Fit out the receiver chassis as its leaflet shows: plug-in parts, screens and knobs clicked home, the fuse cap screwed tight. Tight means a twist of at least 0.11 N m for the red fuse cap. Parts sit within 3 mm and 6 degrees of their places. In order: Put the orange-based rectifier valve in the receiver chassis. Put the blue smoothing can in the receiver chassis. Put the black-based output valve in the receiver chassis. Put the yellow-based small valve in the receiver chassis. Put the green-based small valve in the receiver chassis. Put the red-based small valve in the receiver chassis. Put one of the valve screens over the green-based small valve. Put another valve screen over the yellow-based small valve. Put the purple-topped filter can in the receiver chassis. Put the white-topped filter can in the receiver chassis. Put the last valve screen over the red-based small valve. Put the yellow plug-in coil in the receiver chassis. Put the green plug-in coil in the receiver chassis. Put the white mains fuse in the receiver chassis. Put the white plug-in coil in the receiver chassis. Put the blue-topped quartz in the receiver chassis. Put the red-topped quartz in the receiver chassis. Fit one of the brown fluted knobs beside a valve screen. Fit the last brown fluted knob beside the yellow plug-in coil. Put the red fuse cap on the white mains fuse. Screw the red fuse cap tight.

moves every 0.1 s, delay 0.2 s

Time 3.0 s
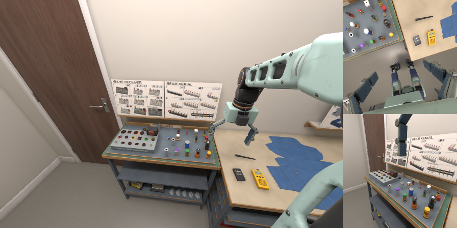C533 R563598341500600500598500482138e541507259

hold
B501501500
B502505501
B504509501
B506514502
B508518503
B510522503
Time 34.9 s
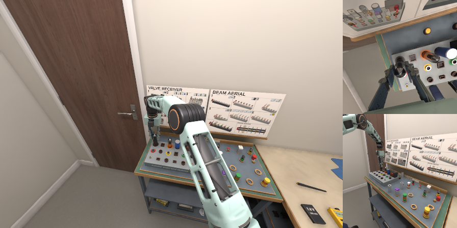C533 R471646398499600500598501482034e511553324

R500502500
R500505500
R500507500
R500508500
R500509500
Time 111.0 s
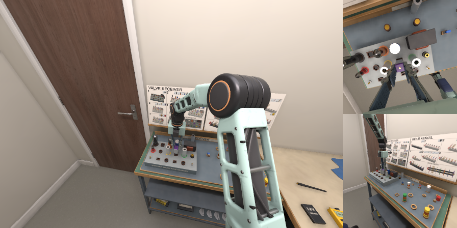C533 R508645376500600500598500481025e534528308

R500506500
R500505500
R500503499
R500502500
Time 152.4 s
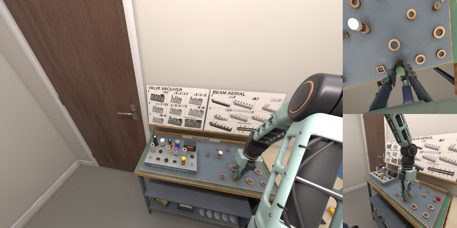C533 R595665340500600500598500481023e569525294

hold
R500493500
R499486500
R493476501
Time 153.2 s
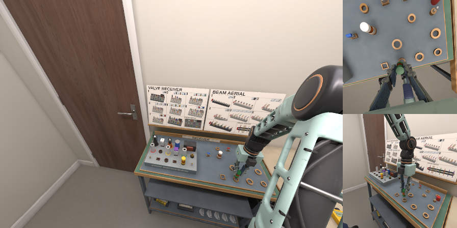C533 R591653341500600500598500481022e561518288

R450482512
R448486513
R446489513
R446490513
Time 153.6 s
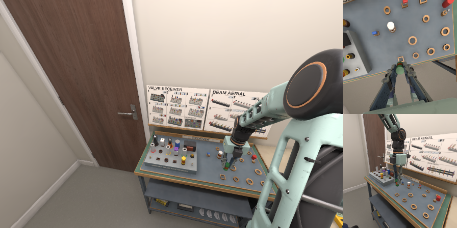C533 R571644345501600500598499481022e551515284

R447491512
R447491513
R448491512
R446491513
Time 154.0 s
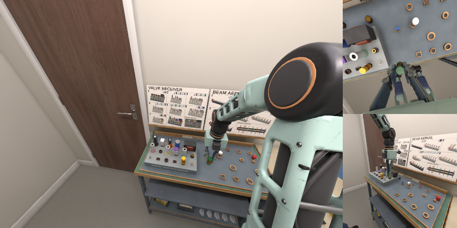C533 R547640351500600500598499481022e544514285

R447491513
R448492512
R447493512
R448497512
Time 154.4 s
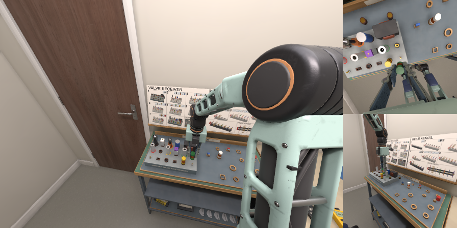C533 R524636356500600499598500481022e537515288

R448501512
R452509511
R461517509
R475526506
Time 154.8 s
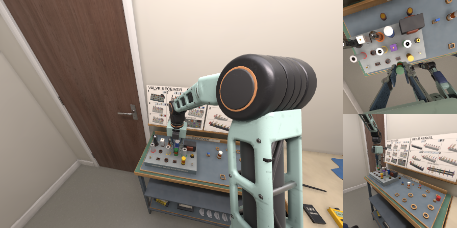C533 R504635361500600499598500481022e531518293

R487531504
R496526502
R500517500
R501507499
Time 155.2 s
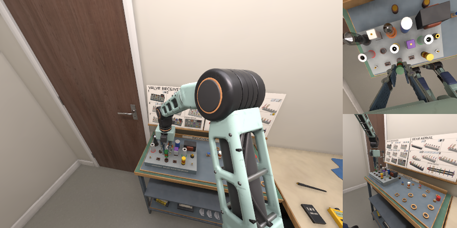C533 R492647364500600499598500482022e524525303

hold
hold
R500500500
R500501500
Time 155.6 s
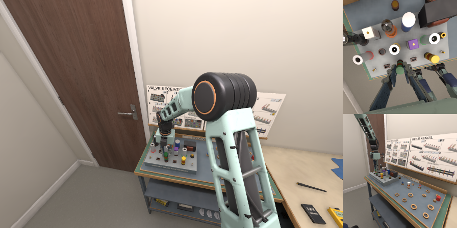C533 R492650364500600500598500482022e524526303

R500503500
R501505500
R501507500
R500508500
R500509500
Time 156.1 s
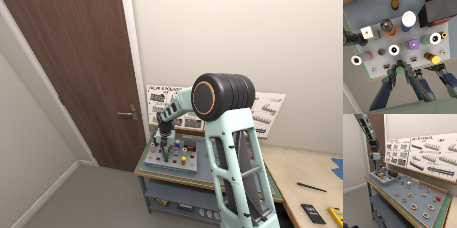C533 R492652364500600500598500482022e524527304

R500509500
R500510500
R500513500
hold
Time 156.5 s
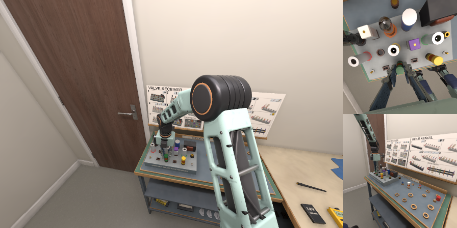C533 R492653365499600500598501481022e523528306

R500514500
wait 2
R500506500
R500500500e503499499
R500499500e503499500
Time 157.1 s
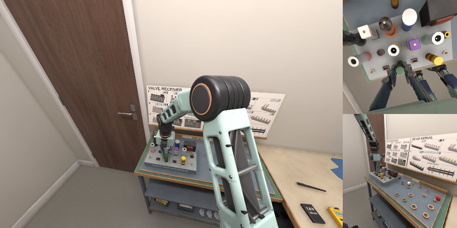C533 R492653364499600500598501482022e523527306

Re501499500
hold
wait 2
R500499500500500499510
R500500500
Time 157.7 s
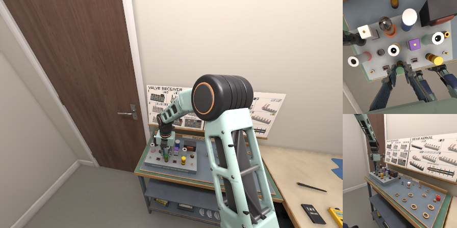C533 R492653364499600500598501482022e524527305

hold
hold
hold
hold
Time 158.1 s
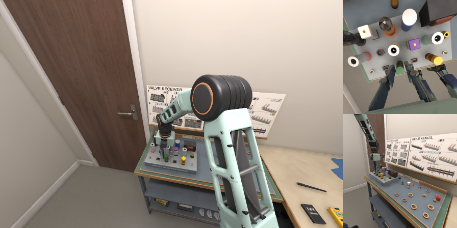C533 R492653364500600500598500482032e524527305

hold
R500492500
R501483500
R502473500
R507470500
R520474501
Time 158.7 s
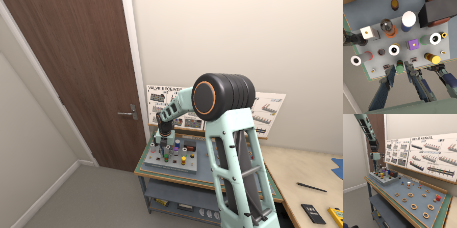C533 R492648364500600500598500481032e525525302

R535483501
R547492502500501501500
R553498502500502500500
R555502502500503500500
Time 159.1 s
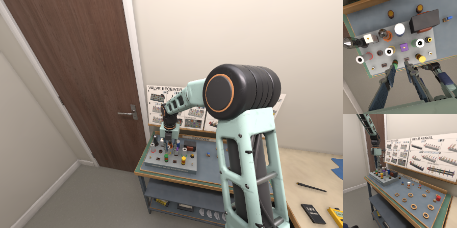C533 R500639364500600500598500482032e529521298

R555504502500504500489
R556504502500504500500
R555504501500503499500
R554504501499503499500
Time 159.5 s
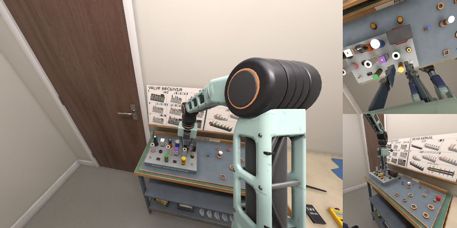C533 R527639365499600501597501476028e540519295

R556504502499503499500
R555504502500503500500
R555504502500504500500
R554504502500504499500
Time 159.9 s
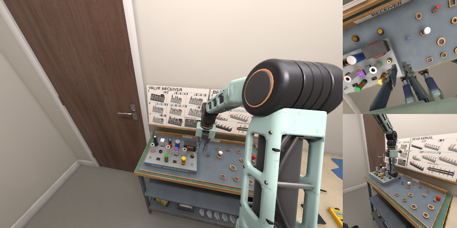C533 R551641366500600500596500472021e549520296

R555505502500503499500
R555504501501503500500
R555504501501504500500
R554504501500504499500
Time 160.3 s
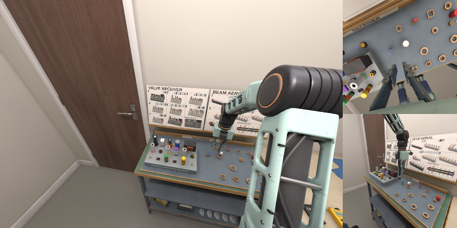C533 R575643366499600500594500467021e558523298

R554504502500503499500
R554504502500503499500
R554505502500503499500e528517505
R554507502500503499500e529520505
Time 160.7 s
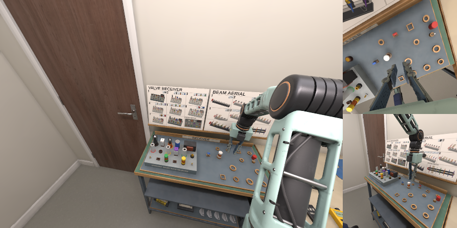C533 R599645367499600500593500462021e568529301

R554509501501503500500e528522507
R552514501501503500500e527525508
R549519502
R538525502500501499500
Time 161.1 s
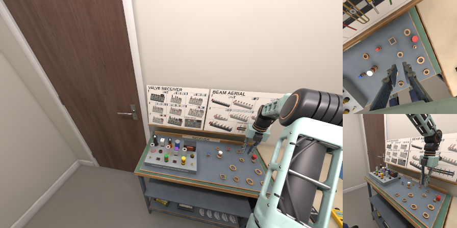C533 R623648368499600500591501458021e581540304

R528527501
R515522500
R505515500
R501507500
